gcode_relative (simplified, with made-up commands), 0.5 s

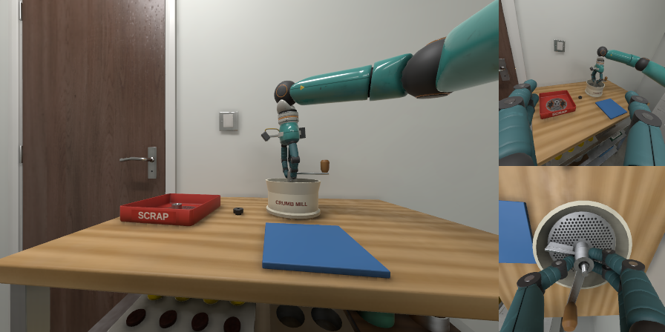R 576 -364 119, 0 -9 -100, 90 -43 4, 19, tips 0 -18 144, 12 18 146, -12 19 146. L 440 179 318, 48 -87 -7, -87 -49 8, 126, tips 0 75 145, 12 -74 147, -12 -74 147. Base. Head -25 0. Camera 178 -38 141, 91 -42 0, -42 -91 0

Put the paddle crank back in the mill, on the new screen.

T1 G91 G1 X-0.2 Y-0.3 Z25.2 A0.0 B0.0 C0.0 S40.0
T1 M100 (thumb) 0.0 -10.9 1.3
T1 M100 (index) 0.0 11.0 0.4
T1 M100 (middle) 0.0 10.0 0.4
